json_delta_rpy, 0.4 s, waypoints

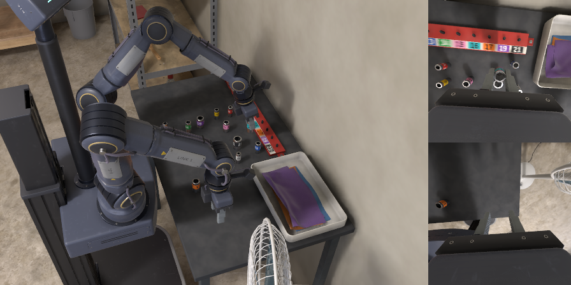R 308 -324 169, 0 0 -100, -1 -100 0, 40. L 567 53 107, 22 0 -98, 0 -100 0, 22. Base. Camera 44 -1061 1225, 23 67 -70, 94 -33 0

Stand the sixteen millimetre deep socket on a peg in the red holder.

{"right": {"position": {"x": 0.1, "y": 0.2, "z": 0.0}}, "left": {"position": {"x": 81.6, "y": 76.9, "z": -7.5}, "rotation": {"roll": 0.0, "pitch": -0.2, "yaw": 0.0}, "grip": 0.11}, "base": {"forward": 0.1, "left": -0.1, "turn_left": 0.0}}
